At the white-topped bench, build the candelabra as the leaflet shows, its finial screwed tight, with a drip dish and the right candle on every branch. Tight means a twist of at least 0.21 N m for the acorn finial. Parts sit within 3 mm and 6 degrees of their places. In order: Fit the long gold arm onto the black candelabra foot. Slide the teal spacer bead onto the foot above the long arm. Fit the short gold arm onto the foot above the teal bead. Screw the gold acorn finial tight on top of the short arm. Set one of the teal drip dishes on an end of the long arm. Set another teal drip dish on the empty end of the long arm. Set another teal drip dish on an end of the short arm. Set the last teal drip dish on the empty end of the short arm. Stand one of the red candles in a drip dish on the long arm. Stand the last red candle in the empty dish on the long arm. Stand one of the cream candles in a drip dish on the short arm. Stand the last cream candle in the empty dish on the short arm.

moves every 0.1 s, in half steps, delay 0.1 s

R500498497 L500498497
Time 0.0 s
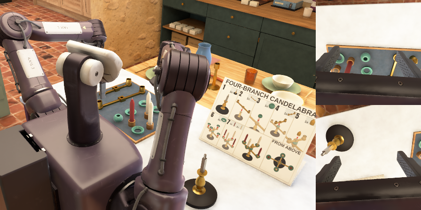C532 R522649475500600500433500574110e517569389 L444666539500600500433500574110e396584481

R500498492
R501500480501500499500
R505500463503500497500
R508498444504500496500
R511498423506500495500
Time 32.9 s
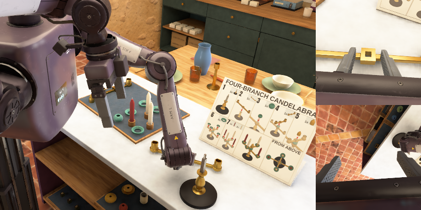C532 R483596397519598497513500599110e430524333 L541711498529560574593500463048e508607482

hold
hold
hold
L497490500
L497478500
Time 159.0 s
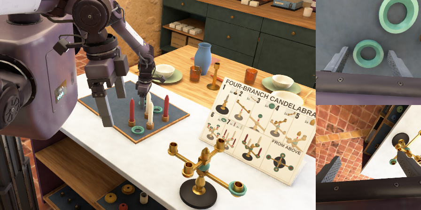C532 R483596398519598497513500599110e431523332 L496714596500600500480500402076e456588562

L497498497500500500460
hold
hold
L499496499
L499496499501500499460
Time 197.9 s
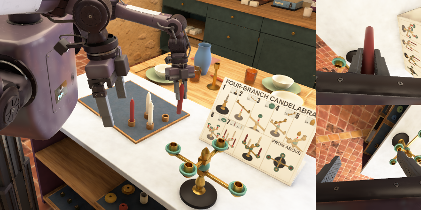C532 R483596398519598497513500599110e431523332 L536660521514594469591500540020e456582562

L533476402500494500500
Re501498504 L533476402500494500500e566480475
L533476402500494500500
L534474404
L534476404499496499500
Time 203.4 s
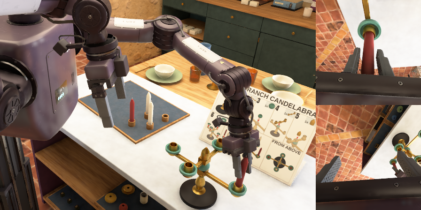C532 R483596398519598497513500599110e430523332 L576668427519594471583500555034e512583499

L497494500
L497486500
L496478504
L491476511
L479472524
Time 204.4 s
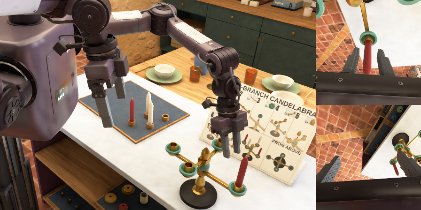C532 R483596398519598498513500599110e430523332 L565657443519594471583500555034e504577523

L435504583506500503500
L435508583507500505500
L436510585508500506506e453498559
L438512583508500506500e452494552
L438512583508500506500
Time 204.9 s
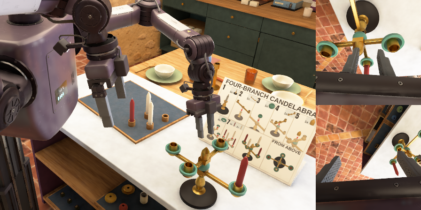C532 R483596398519598497513500599110e430523332 L549659465517595476583500556034e493577539

L436512585508500506500
L438512583508500506500
L439514585508500506500
L441514586508500506500
L442512585508500506500
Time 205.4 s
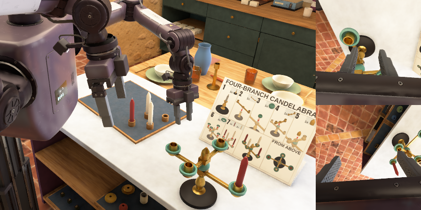C532 R483596398519598497513500599110e430523332 L531663492511598484583500556040e471580556

L441512584508500506500
L441514586508500506500
L441514586508500506500
L442512585507500505500
L443512586507500505500
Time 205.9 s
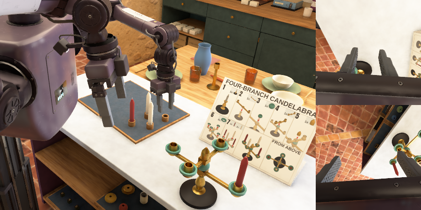C532 R483596398519598497513500599110e430523333 L515667516506599490583500556040e449584564

L442512585508500506500
L439512582510500505500
L434512579510500505500e429496499
L431510573507500505500e432480497
Re504496502 L429508567506500503500e434466493
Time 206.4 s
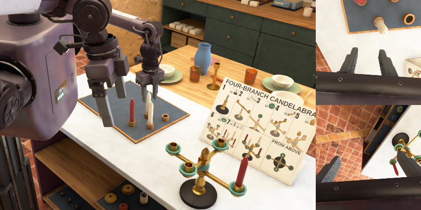C532 R483596398519598497513500599110e431523332 L498671540502600498583500555040e428583564

L434506552504500502500e441458489
L446502533e454464488
L462498518e469476490
L477498507
L487498501
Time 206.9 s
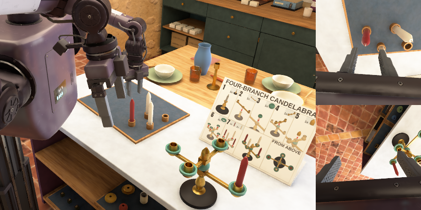C532 R483596398519598497513500599110e431523332 L484672551500600500583500555040e416575561

hold
hold
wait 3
L497498497
L499498496
hold
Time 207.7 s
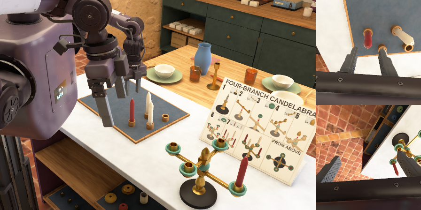C532 R483596398519598497513500599110e431523332 L483672551500600500583500555040e415575561

hold
hold
L496516498
L496536498
L499554499
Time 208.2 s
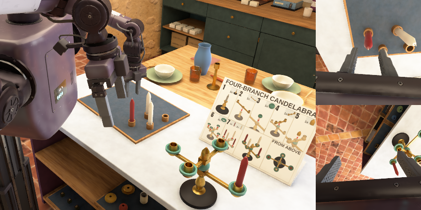C532 R483596398519598497513500599110e431523332 L483676551500600500583500555040e417575562

L499564499
L497566497
L497562497
L497548500
L497530500
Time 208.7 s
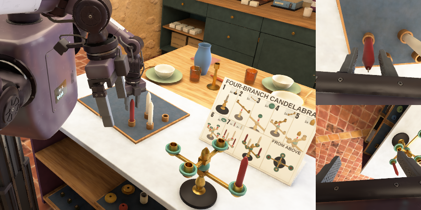C532 R483596398519598497513500599110e431523332 L483694551500600500583500555040e426577564

L497516497
L497510497
hold
hold
L499498499501500501460
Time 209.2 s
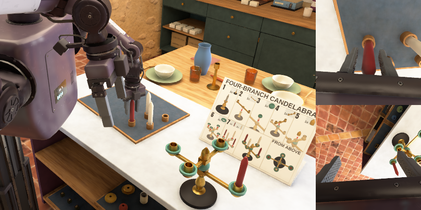C532 R483596398519598497513500599110e431523332 L483697551500600500583500555040e428577564

hold
hold
hold
hold
hold
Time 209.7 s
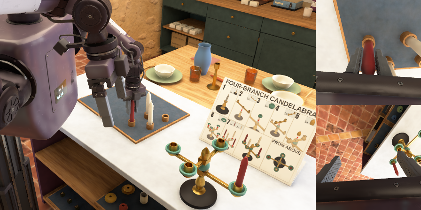C532 R483596398519598497513500599110e431523332 L483697551499600500583500555021e429578564

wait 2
L499496499
L499490499
L499484499
L499476499e482502498
L497468497
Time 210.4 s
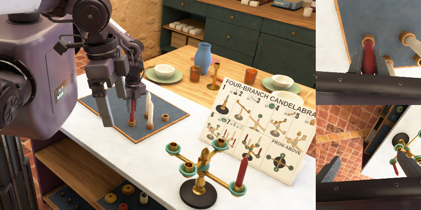C532 R483596398519598497513500599110e431523332 L483693551499600500583500555020e426577564

L497464497
L497468494
L498474483
L499480463
L506484438
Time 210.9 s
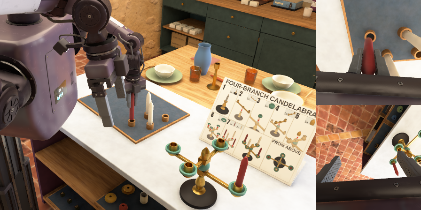C532 R483596398519598497513500599110e431523332 L483686548500600500583500556020e423577563

L514488417
L524494405
L532500404
L539504406
L543502407
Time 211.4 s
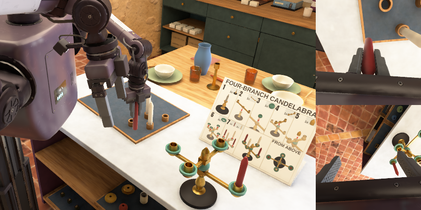C532 R483596398519598497513500599110e431523333 L491685522500600500583500556020e442582565

L543492410
L544478412499500499500
L544464414e596512469
L544454417
L543444426
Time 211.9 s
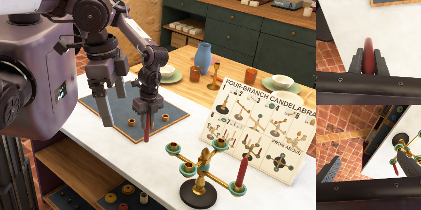C532 R483596398519598497513500599110e431523333 L503678498500600500583500556020e468587558

L540440428e583482454
Re501498501 L541434433e579456450
L543432437e569442448
L545436440e562434441
L548446446e551432443
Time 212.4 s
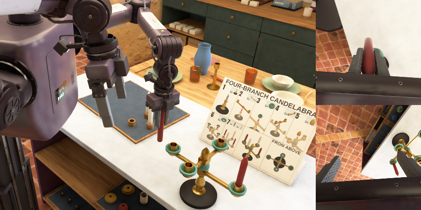C532 R483596398519598497513500599110e430523333 L515662481500600500583500556020e485579547

L546464464e533444453
L538482482e520462466
L526494496e511478479
L513502502e506490489
L504502504
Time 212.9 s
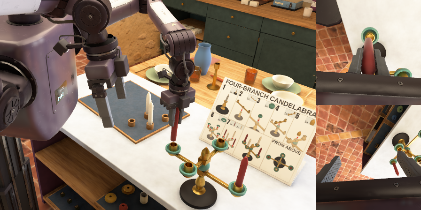C532 R483596398519598497513500599110e430523333 L525656474500600500583500556020e493565536

hold
hold
hold
L499500499
L499504499
L497506500
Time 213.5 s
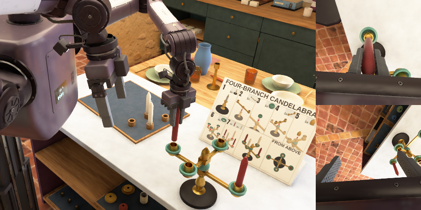C532 R483596398519598497513500599110e430523332 L526657474500600500583500556020e493565537

L497508500
L497510500
L497510500
L497508500
L497508500
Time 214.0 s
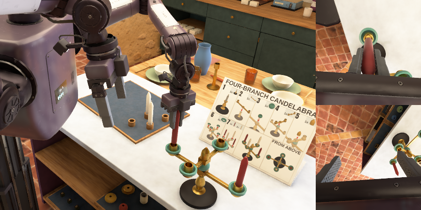C532 R483596398519598497513500599110e430523332 L526660474500600500583500556020e494566536

L499508499
L499508499
L497508500
L497510500
L497510500
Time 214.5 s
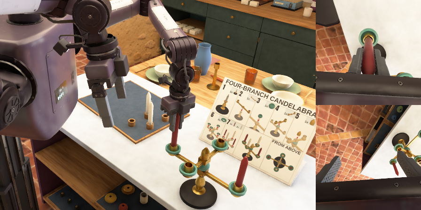C532 R483596398519598497513500599110e430523332 L526662474500600500583500556020e494568536

L499508499
L499508499
L499508499
L499508499
L497508500
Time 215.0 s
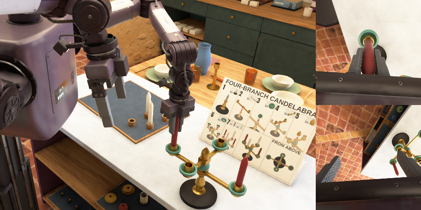C532 R483596398519598497513500599110e430523332 L526665474500600500583500555020e495569536

L497508500
L499508499
L499508499
L499506499
L497504500
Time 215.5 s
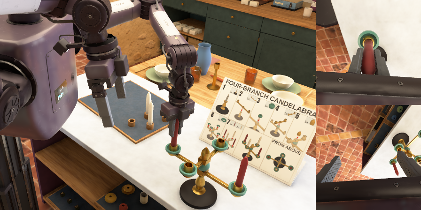C532 R483596398519598497513500599110e430523332 L526668474500600500583500555020e496570535

hold
hold
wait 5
L497500500501500501513
hold
hold
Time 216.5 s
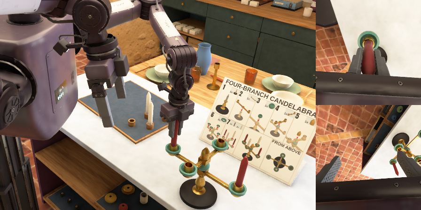C532 R483596398519598497513500599110e430523332 L526669474499600500583500555020e496570535

hold
hold
hold
L500494500
L499484499
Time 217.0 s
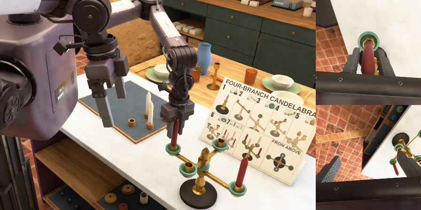C532 R483596398519598497513500599110e430523332 L526669475499600500583500555033e496570535

L496480501
L493486507
L486492521
L474498540e472500531
L466508561e454504550
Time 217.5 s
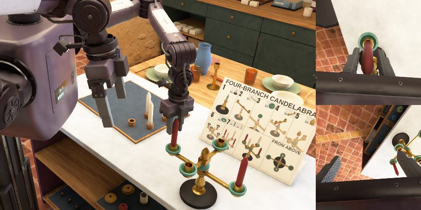C532 R483596398519598497513500599110e430523332 L524665478499600500583500556033e491569540

L461522576e442516558
L458538582500500500507e436526558
L462548580
L471548581
L476540584501500499500
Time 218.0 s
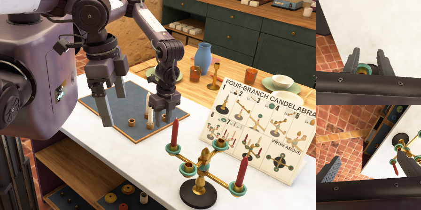C532 R483596398519598497513500599110e430523332 L514675500499600500583501556033e473577555

L482524590
L488506597
L494488597
L500474595
L496468590
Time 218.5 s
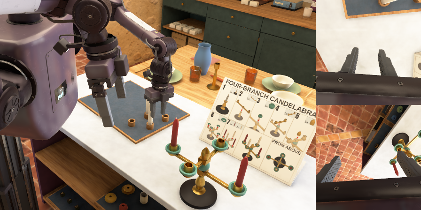C532 R483596398519598497513500599110e430523332 L511678526500600500583500556040e451583563

L483470586
L474478570
L471488548e460502504
L475494529e472494501
L481496515e484494501
